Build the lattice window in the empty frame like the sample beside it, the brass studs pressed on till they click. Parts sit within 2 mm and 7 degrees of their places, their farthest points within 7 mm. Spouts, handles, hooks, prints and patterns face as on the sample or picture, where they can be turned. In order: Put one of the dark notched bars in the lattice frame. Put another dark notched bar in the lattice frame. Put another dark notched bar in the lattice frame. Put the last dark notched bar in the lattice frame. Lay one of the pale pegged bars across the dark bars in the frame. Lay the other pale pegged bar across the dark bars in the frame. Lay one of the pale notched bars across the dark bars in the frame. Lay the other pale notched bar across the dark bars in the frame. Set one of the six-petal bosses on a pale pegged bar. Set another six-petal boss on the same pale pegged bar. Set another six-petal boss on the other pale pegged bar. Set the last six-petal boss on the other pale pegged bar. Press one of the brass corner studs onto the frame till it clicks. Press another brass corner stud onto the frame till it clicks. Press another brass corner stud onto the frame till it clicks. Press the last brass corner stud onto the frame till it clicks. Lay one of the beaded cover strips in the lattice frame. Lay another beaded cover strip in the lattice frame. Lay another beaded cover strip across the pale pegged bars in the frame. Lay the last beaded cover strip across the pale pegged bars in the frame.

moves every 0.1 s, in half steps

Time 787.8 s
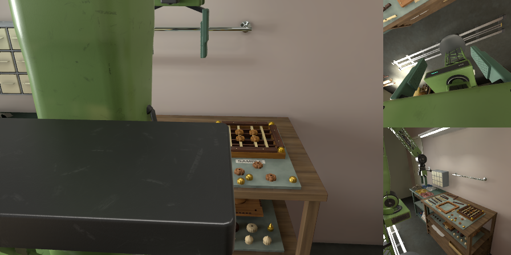C525 R492543415500600499598500480104e476390344

hold
B500501499
B500505498
B500511496
B500517493
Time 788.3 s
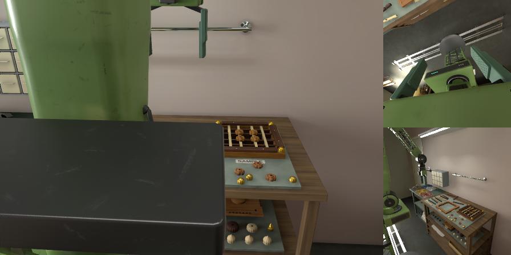C525 R490543415500600499598500480104e474390344

B500522490
B499527488
B499531486
B499536484
